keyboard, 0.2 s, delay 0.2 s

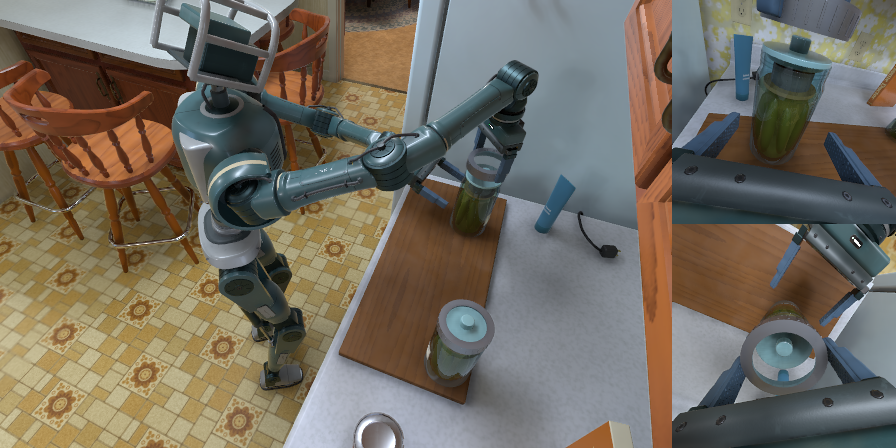R 353 625 743, 1 100 -1, -25 1 97, 95. L 298 741 775, 79 26 -55, -57 -1 -82, 110. Base. Camera 862, 0 75 66, 100 1 0

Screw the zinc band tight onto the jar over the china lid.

R> f8 x4 L> d16 f7 s10
